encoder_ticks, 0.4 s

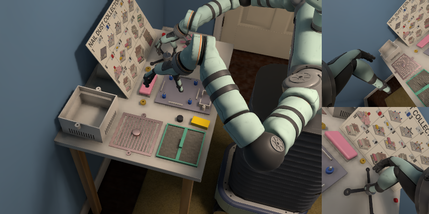R joints 58 45 -55 96 58 -78 78, 580 -140 77, 1 2 -100, 99 12 1, 48, tips 13 9 105, 20 70 106, 6 70 105. L joints 76 95 -38 120 116 -97 78, 468 309 377, 0 0 -100, -100 0 0, 81, tips 13 10 103, 18 -89 104, 3 -90 105. Torso joints 222. Base. Camera 287 992 1166, 17 -60 -78, -96 -28 1
2713,2564,1423,3143,2711,1156,2938,48,13,9,105,20,70,106,6,70,105,2910,3126,1619,3410,3366,940,2936,81,13,10,103,18,-89,104,3,-90,105,222,0,0,2048

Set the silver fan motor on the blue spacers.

2687,2585,1434,3109,2688,1160,2965,49,13,9,105,20,70,106,6,70,105,2910,3126,1619,3409,3366,939,2936,81,13,10,103,18,-89,104,3,-90,105,222,0,0,2048
